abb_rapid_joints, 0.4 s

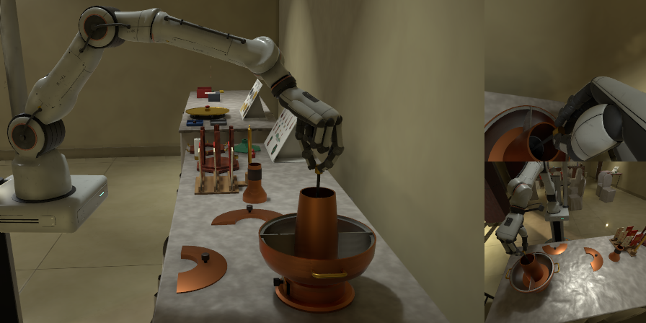R joints 7 33 74 -30 44 18, 824 -118 359, 3 -2 -100, 90 -42 4, 9, tips 23 48 176, 34 80 178, 9 77 178, -14 61 79, -31 59 72. Torso joints 586. Base. Camera 694 -1281 688, -5 96 -27, 100 5 -1
MoveAbsJ [7.0,32.6,73.5,-30.2,43.7,17.9], vmax, fine, tool0;
g_MoveTo 8.8;
Set_thumb [22.7,48.2,176.4];
Set_index [33.8,79.8,177.8];
Set_middle [9.5,76.8,177.6];
Set_ring [-14.4,61.0,79.2];
Set_little [-31.3,59.5,71.9];
Set_torso [585.5];
Set_base [0.0,0.0,0.0];

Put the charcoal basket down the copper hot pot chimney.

MoveAbsJ [7.0,34.2,77.1,-31.3,37.8,23.0], vmax, fine, tool0;
g_MoveTo 0.0;
Set_thumb [23.7,60.0,173.2];
Set_index [32.7,72.8,175.9];
Set_middle [9.1,71.8,175.3];
Set_ring [-14.6,61.4,78.7];
Set_little [-30.7,59.4,71.9];
